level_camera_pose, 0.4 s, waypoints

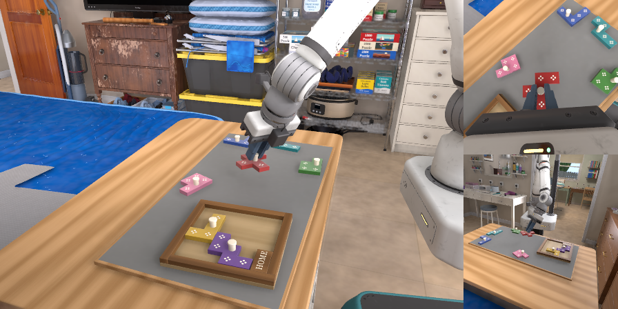R 51 356 777, -29 86 42, 86 4 50, 14. Camera 462, 0 42 91, 100 0 0
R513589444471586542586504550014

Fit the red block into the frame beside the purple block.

R508590419456586526556503583000
